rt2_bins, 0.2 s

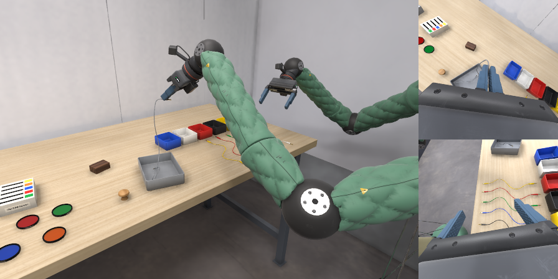R 684 -305 190, 33 70 -63, 91 -42 0, 110. L 1029 37 281, 74 -12 -66, -16 -99 0, 5. Camera 666 854 505, 23 -89 -40, -97 -26 0

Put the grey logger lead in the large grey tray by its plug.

0 128 128 128 128 128 128 0 134 119 105 128 128 128 255
